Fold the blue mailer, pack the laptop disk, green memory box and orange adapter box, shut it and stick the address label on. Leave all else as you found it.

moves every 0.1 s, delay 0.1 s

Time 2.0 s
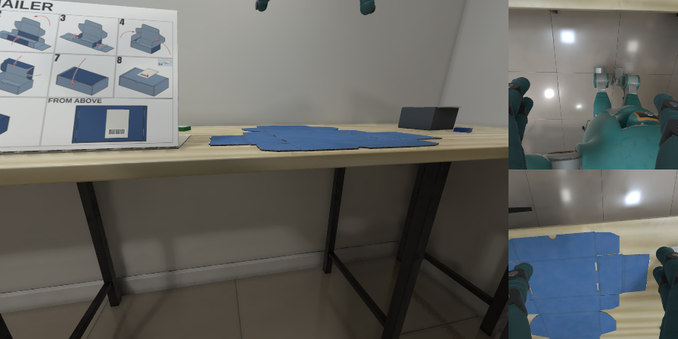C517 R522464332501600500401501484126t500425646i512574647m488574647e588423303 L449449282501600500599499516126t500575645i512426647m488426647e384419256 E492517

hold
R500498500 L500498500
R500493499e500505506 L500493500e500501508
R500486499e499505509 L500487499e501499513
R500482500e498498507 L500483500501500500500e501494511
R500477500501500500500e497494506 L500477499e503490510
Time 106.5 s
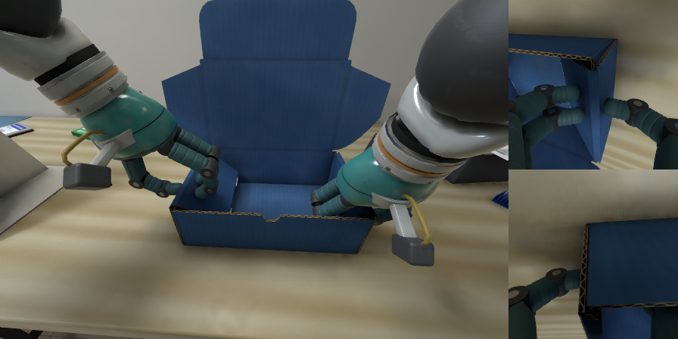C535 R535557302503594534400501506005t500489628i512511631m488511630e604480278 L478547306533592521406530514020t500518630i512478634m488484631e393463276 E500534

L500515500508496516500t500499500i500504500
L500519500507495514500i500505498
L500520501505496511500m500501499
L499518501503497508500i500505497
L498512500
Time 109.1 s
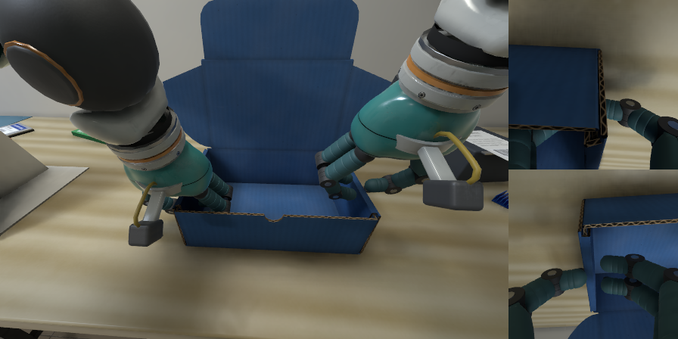C535 R534541303502594534400500505012t500486628i512515632m488515630e606470278 L478557306503594534400500506004t500511628i512490630m488490629e409470285 E500534

R478488517494492495500t500499501i500501499 L499501500
R471489522493489493500t500498502
R467490524492487492500i500500499
R466490525492487492500
R464491525492487492500e451491516 L499500499t500483487m500516490
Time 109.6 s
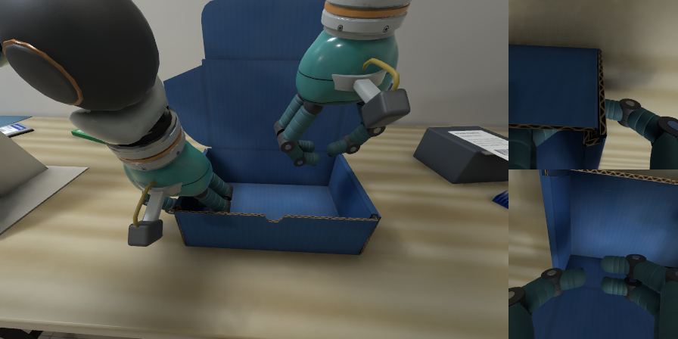C535 R522534312507597523401510487014t500484629i512515631m488515630e590465286 L478557306503594534400500506004t500511628i512490630m488490629e409470285 E500534

R459494522493488493500
R454497518494491495500 L498500500
R454502512497495497500 L499500500500499500500
R456505507 L499499500
R464506504
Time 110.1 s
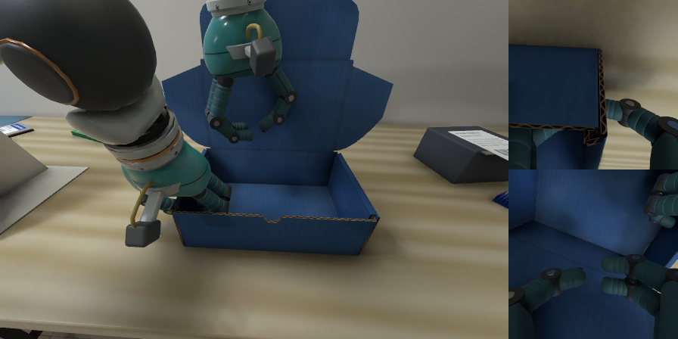C535 R496532322515598512407518467014t500484630i512515631m488515630e556465292 L477557306502594534400500506004t500511628i512490630m488490630e408469285 E500534

R474505502 L500499500
R483506501
R490507501500499500500 L500499499
R496512500
R498515500
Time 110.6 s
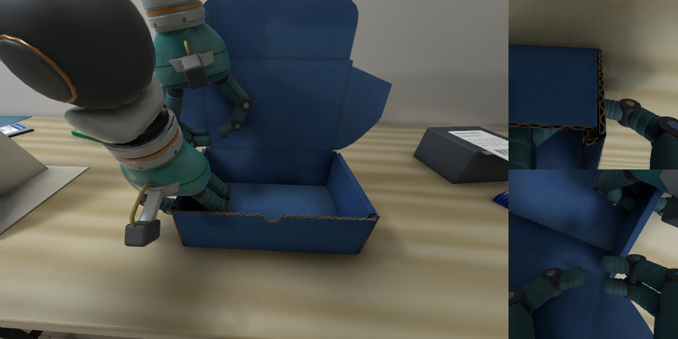C535 R485535323515598513408518466014t500484630i512515631m488515630e546467291 L477557306502594534400500506004t500511628i512490630m488490630e408469285 E500534

R500510500
Li500513494m500516489
R500500500
hold
R500502500 Lt500486490i500510495m500513492
R500508500 L500502499t500495497i500504499m500505498
